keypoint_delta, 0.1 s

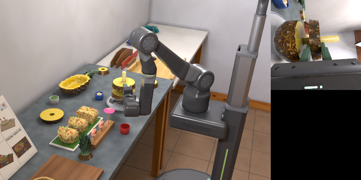R -24 821 1564, -16 0 99, 0 -100 0, 26. Base. Camera 1807, 2 47 88, 100 -4 0

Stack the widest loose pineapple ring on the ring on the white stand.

R501500499500472501500524501 B500500500
